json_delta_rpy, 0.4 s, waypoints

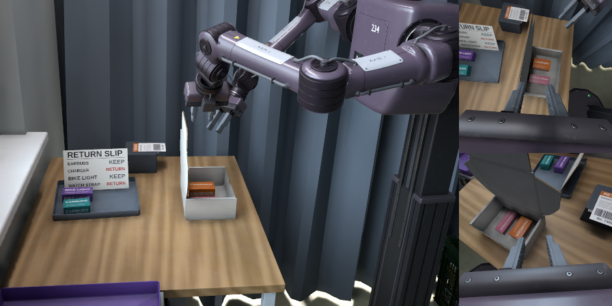R 442 -395 187, 58 43 -69, 51 -85 -9, 35. L 537 -113 327, 0 -56 -83, -100 -2 1, 35. Base. Camera 774 1217 792, -22 -90 -39, -98 21 6

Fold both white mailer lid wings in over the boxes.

{"right": {"position": {"x": 65.8, "y": -10.7, "z": 21.1}, "rotation": {"roll": -0.8, "pitch": -8.0, "yaw": 24.7}}, "left": {"position": {"x": 35.4, "y": 33.1, "z": -86.0}, "rotation": {"roll": 10.3, "pitch": -0.6, "yaw": -3.1}}, "base": {"forward": -0.1, "left": 0.1, "turn_left": 0.0}}
